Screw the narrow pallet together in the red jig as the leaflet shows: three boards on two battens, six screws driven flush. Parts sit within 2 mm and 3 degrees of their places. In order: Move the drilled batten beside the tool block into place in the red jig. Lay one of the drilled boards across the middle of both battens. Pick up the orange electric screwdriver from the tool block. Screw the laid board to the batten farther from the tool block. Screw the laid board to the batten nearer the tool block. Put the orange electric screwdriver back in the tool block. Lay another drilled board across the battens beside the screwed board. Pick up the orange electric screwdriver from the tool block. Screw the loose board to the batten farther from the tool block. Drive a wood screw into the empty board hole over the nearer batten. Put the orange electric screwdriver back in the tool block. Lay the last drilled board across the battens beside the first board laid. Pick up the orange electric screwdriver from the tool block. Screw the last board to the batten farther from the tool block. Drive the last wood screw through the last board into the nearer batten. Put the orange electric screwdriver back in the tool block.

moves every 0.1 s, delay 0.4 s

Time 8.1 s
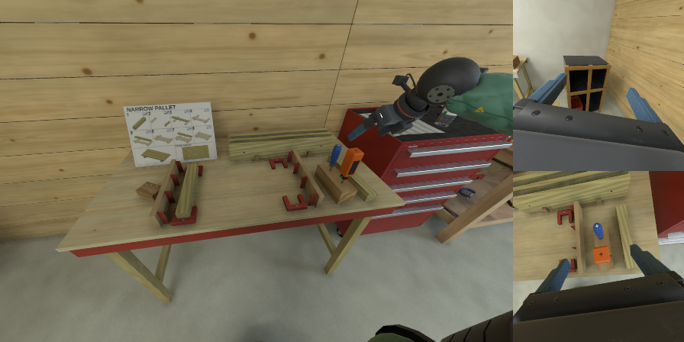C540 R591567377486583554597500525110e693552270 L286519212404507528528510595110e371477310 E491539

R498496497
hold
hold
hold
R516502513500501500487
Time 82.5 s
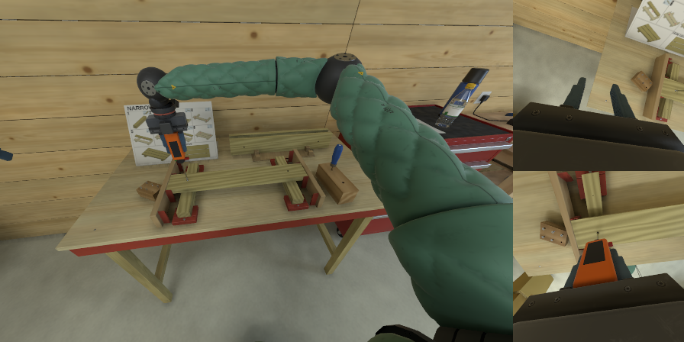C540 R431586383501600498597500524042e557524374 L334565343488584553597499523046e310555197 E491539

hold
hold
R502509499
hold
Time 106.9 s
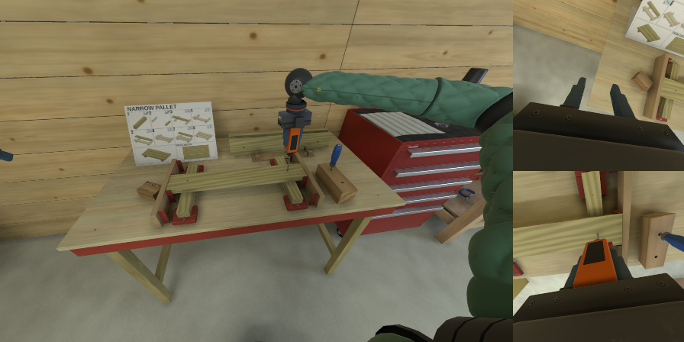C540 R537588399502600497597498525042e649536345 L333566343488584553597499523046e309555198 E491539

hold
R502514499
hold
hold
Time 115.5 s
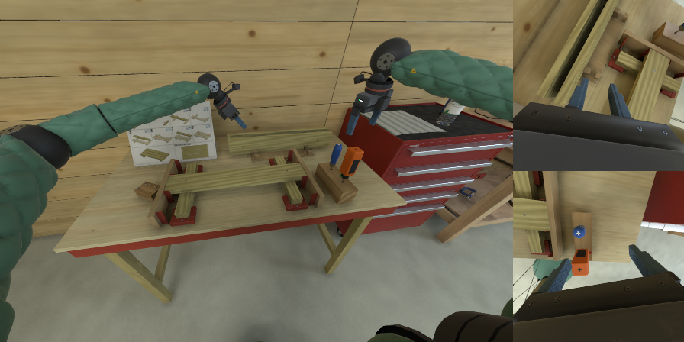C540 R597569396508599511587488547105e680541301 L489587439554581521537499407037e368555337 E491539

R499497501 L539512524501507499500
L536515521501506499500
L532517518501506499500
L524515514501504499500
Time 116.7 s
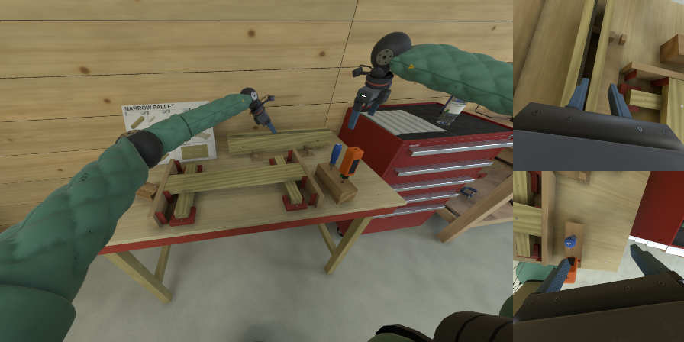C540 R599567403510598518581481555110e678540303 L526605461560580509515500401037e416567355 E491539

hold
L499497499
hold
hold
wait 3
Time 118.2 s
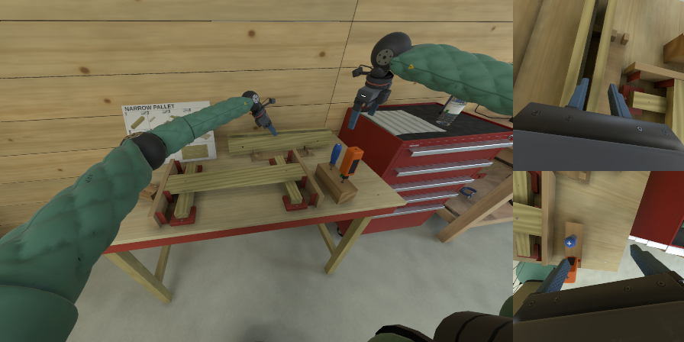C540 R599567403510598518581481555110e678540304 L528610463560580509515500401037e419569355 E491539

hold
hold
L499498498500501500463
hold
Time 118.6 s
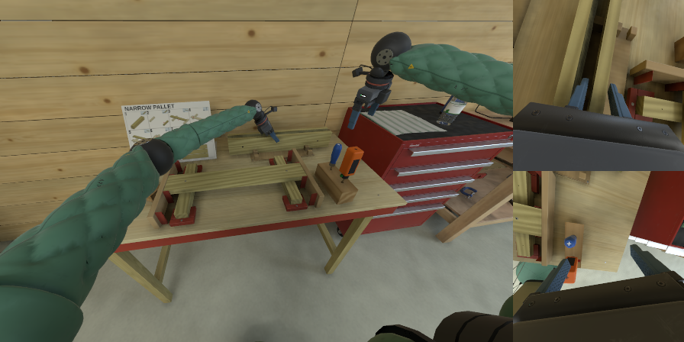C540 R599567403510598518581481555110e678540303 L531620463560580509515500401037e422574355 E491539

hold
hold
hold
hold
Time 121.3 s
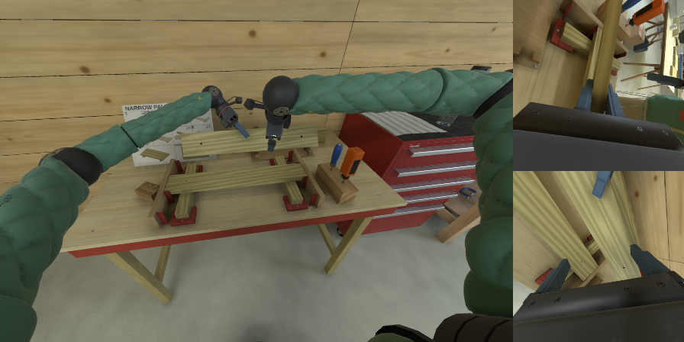C540 R514575393499578563511438577110e639528347 L491590415567564462512440421021e375572339 E491539

R480508504503495499500e483508511
R489506504
R495505505501499500500
R499503502500499500500
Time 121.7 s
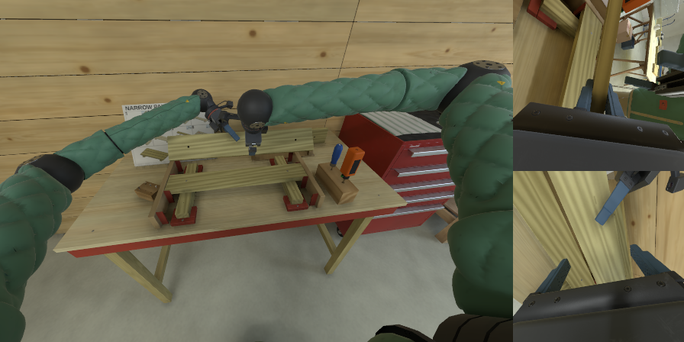C540 R495578392492572569494431572110e625526356 L483588405567558454510431429021e367574334 E491539

hold
hold
hold
hold
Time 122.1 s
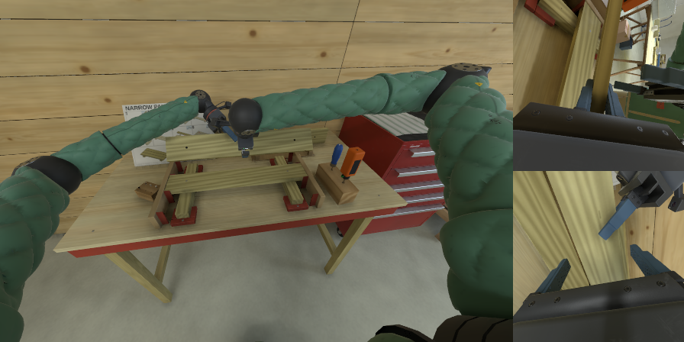C540 R490582395490571570490429570110e620528359 L482588405568557453510430430021e366575333 E491539

hold
L501498499
R501499499
hold
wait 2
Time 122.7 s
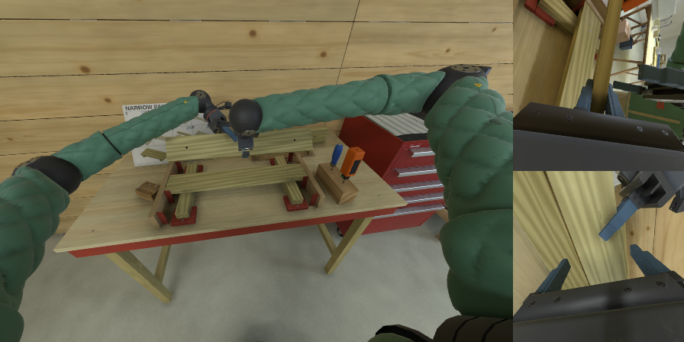C540 R489583395489571570490429570110e620528359 L482588405568557453510430430021e366575333 E491539

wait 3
R498508508
R497518517
R497519517
R498511511501501500500
R498504505
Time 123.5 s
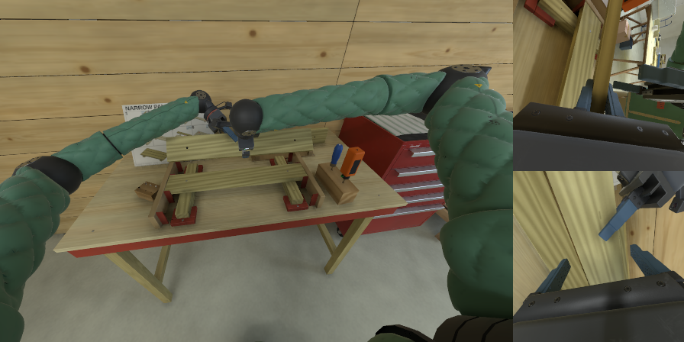C540 R490583395489571570490429570110e620529359 L483589405568557453510430430021e366575333 E491539

hold
hold
R500498498500500500470
hold
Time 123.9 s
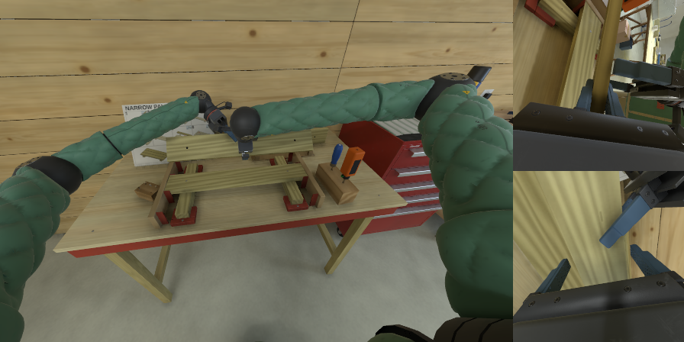C540 R489590402490571570490429570110e619533360 L483589405568557453510430430021e366575333 E491539

hold
hold
R500498499
hold
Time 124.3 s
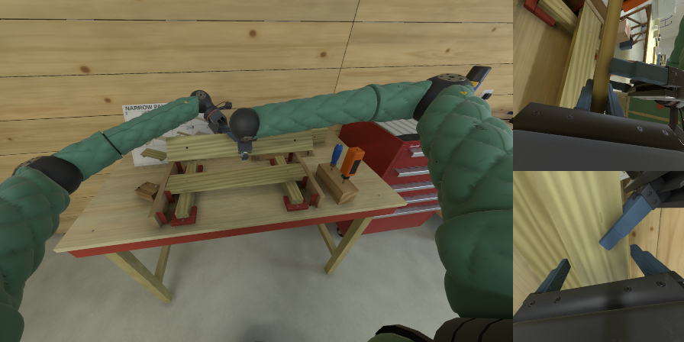C540 R489590402490570570490429570110e618534361 L482589405568557453510430430021e366575333 E491539

hold
L500498499500500500525
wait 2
L500499498500500499500
hold
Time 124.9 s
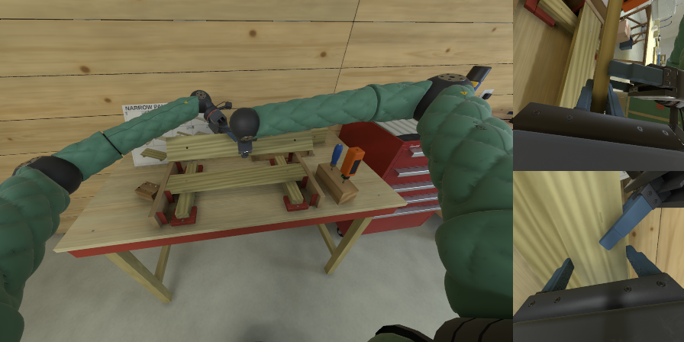C540 R489590402490570570490429570095e619534361 L483589405568557453510430430021e366575333 E491539

hold
hold
hold
L485486509
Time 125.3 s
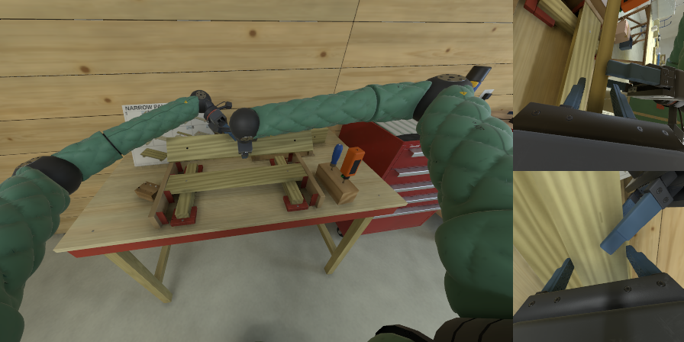C540 R489591402490571570490429570095e618534361 L483589405568556453510430430046e366575333 E491539

L469474518
L460473512501496502500
R499498496500500500500 L461482497501493504500
R498502484494499499500e495502502 L458487484502489505500
R497506472487499498500e495502503 L457492475503486507500
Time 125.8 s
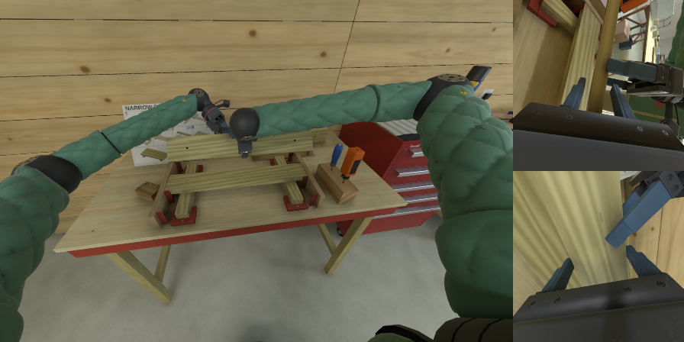C540 R489591402490571570490429570095e618534361 L478585408568556453510430430046e366574333 E491539

R497508467485500498500e494504504 L457494470503485507500
R498510466484500499500e494504503 L456495470503484507500
R498510468484500499500 L458496472503485507500
R498509468484500498500 L458495472502485507500e465490455
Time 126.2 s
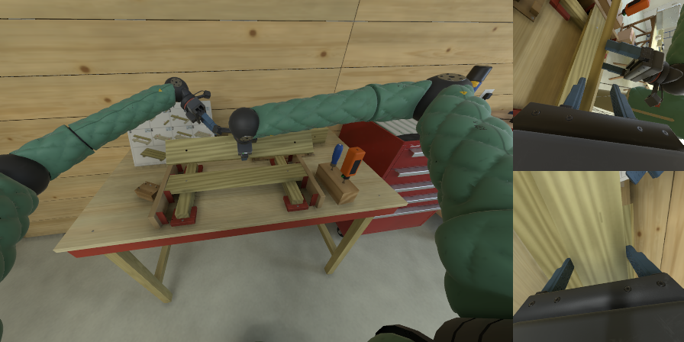C540 R488592398490575565489434575095e618533361 L461579405570561463523432430046e355568325 E491539

R499509467484499498500 L458494471502485508500e467487453
R499509467484499499500 L458495471503485508500e472489455
R499512469485500499500e497509504 L458495470503485508500e473492452
R499513474487500499500e492517505 L457495470503485507500e475492452
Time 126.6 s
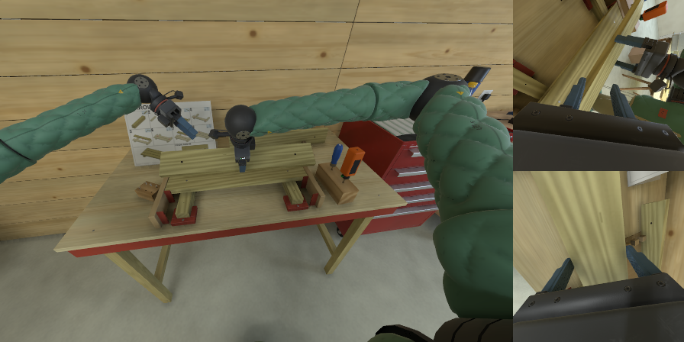C540 R487597385492589545488454588095e617534362 L443577394569570483546439435046e335564305 E491539

R499514479489500499500e492519505 L456495471503485507500e478492452
R500513484492500499500 L456494471502485507500
R501510490495500499500 L457494470502485507500
R501508494 L458494470503485508500
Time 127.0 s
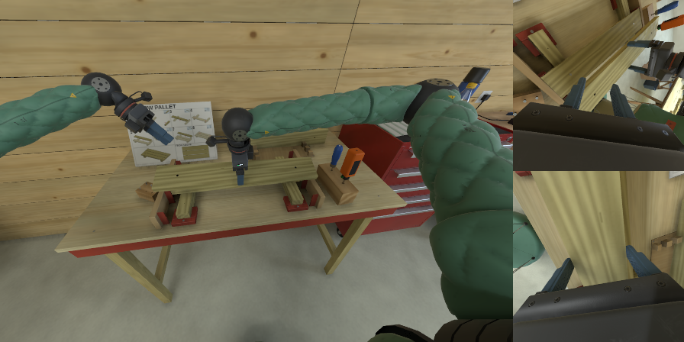C540 R486603372494597524487476596095e615537364 L424576382563578501566448446046e320559283 E491539

R501504497 L456494470503485508500
L456494470502485508500
L456494470502485507500
L457494470503485507500
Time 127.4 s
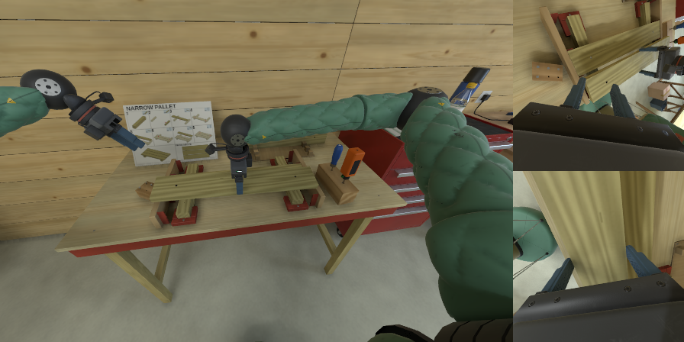C540 R486609366496599513486486598095e614542365 L405574369552583517581457461046e311555259 E491539

L455494469503485508500
L455494469502485508500
L455494469502485508500
L456494470503485508500
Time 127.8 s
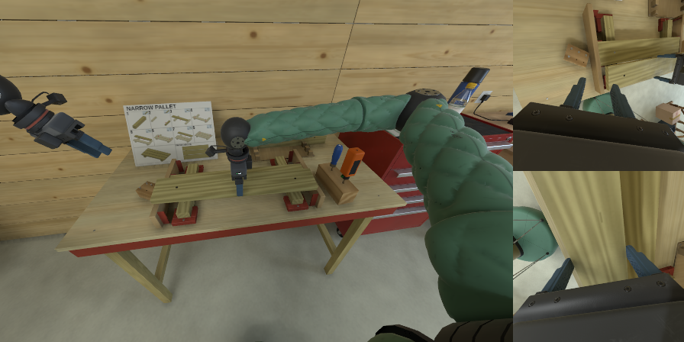C540 R486610366496599513487486598095e614543366 L386572357538587531592468479046e307553235 E491539

L455493469503485507500e504502457
L455493468502484507500
L454493468502484508500
L456493469503485508500
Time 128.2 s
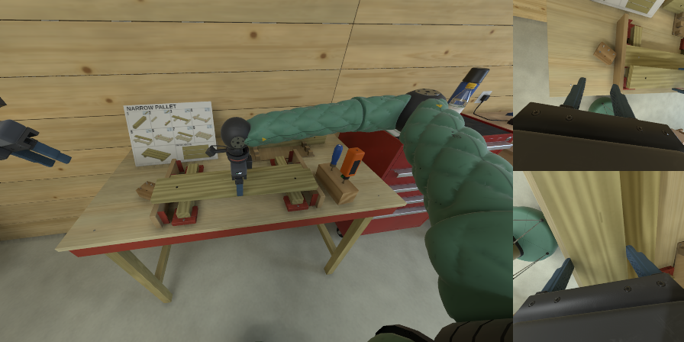C540 R486610367496599513487486598095e614543366 L366571345519589541598479500046e307553212 E491539

L455493468503485508500e510503464
L456492468503485508500
L462493472502487506500
L469494477502489505500
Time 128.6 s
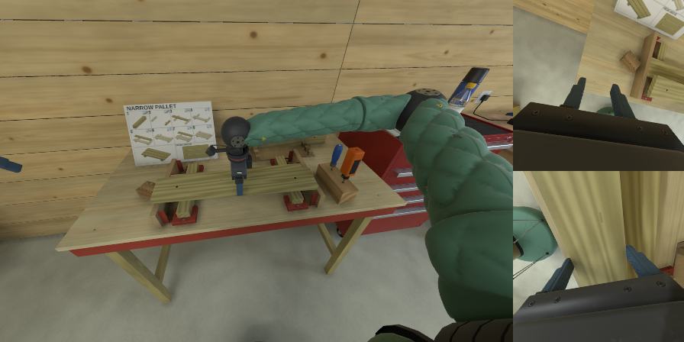C540 R486610367496599513487486598095e614543366 L346568332500588547597489522046e310553192 E491539

L476496482501491505500
L483497487501494504500
L492497493
L498497497500499500500
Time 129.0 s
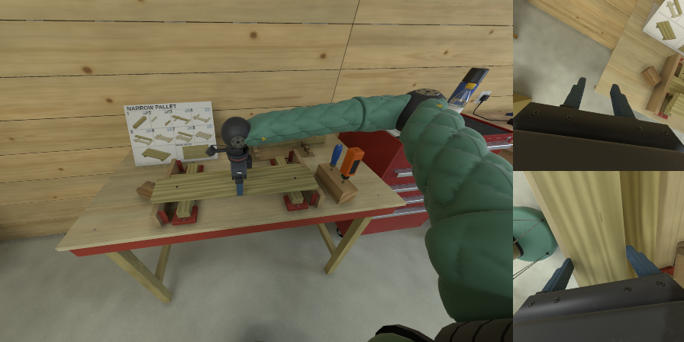C540 R486610367496599513487486598095e614543367 L328566320482585549591496541046e315554175 E491539

hold
hold
hold
hold
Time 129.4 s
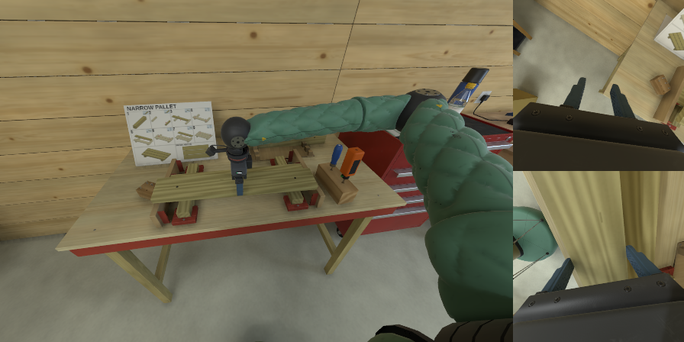C540 R486610367496599513487486598095e614543367 L321565315475584548588500547046e318553169 E491539

R502496499 L502498499
R503495499 L503497499
hold
hold
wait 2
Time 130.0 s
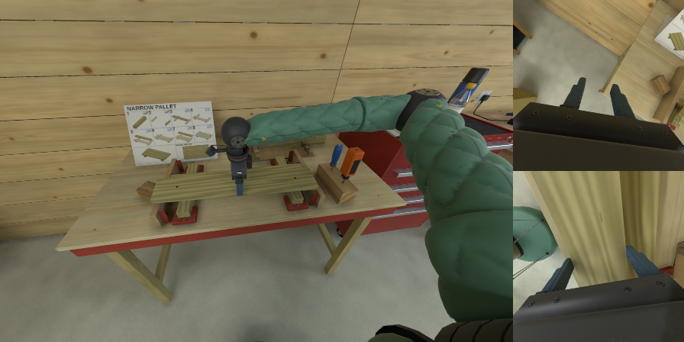C540 R486610367496599513487486598095e614543366 L321565315475584548588499548046e318553169 E491539

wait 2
R501503499
R501508499500500501500
R501511499
R502510500
R504506499
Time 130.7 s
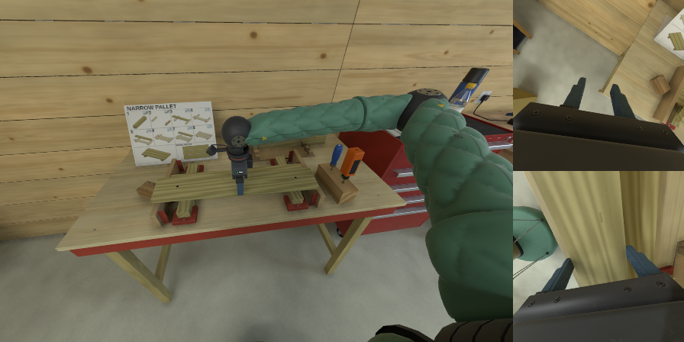C540 R487609367496599513487486598095e614543366 L322565315475584548588499548046e318553169 E491539

R505500497
R505496497
R505497497
R504499498500501499500
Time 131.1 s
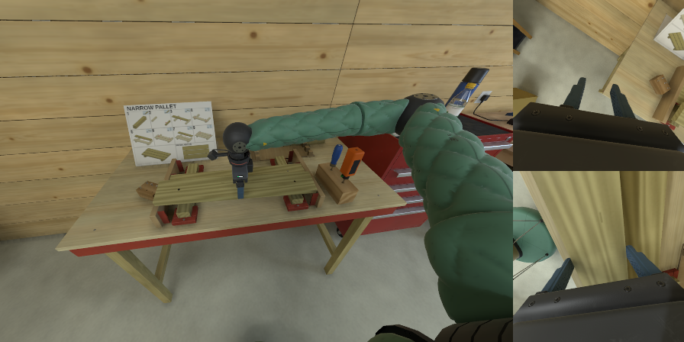C540 R487615367495599513487486598095e615546366 L322565316475584548588499547046e318553169 E491539

R503502499500501498500
R502504500500501498500
R502504499500501498500 L502498499
R502501497500500499500e492497502
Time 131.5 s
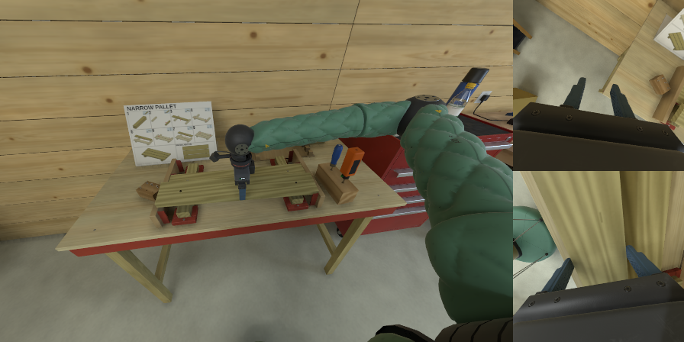C540 R488615367495599513486486598095e616547366 L322565315475584548588499548046e318553169 E491539

R501498495e494497502
R501498496498500500500
R501499498495499499500
R501501498493500499500
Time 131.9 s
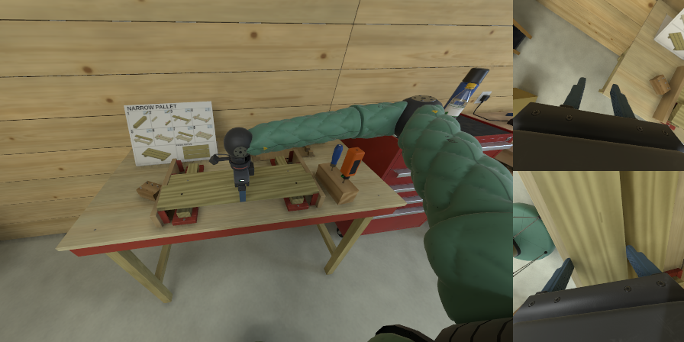C540 R488618366498599513486487598095e615547367 L322565316475584548588499547046e318553169 E491539

R501501498494500499500
R501500498494500499500
R500500498494500499500
R500501499
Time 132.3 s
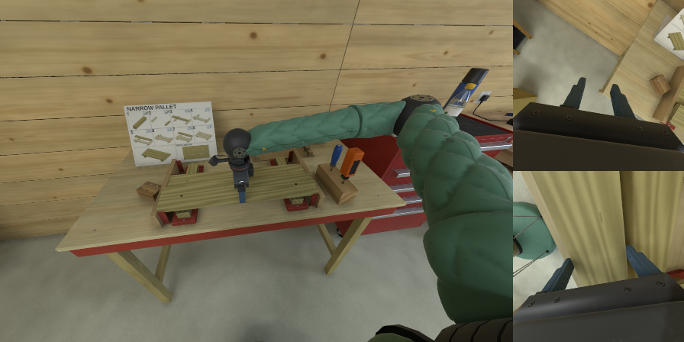C540 R488618366498599510486490598095e614547367 L322565315475584548588499548046e318553169 E491539

R500502500
R501501500
R501500500
hold
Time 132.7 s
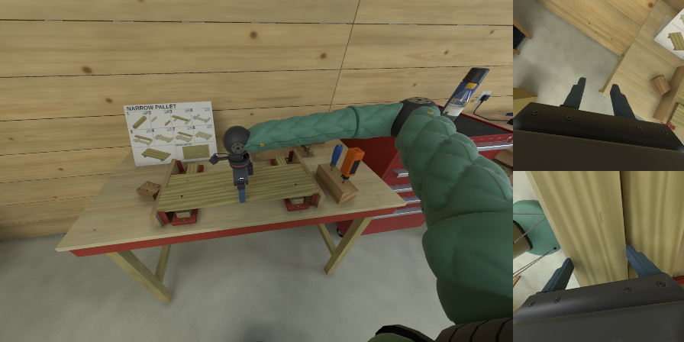C540 R488619366500600501485499599095e613549367 L322565315475584548588499548046e318553169 E491539

hold
hold
R501498499501500500500
R501500499503500500500
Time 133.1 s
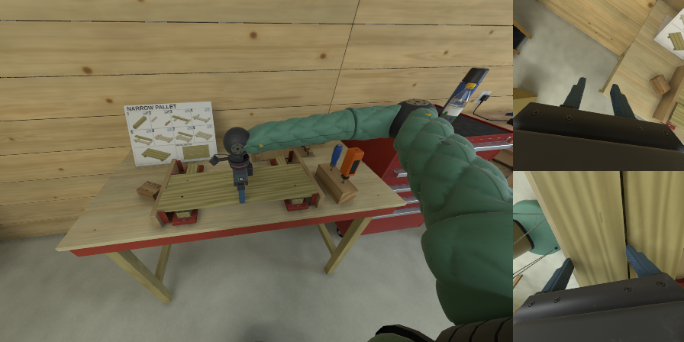C540 R488621366500600500486500599095e613550367 L322565315475584548588499548046e318553169 E491539

R501501499504500500500
R501500499504500500510
R501499499502500500509
hold
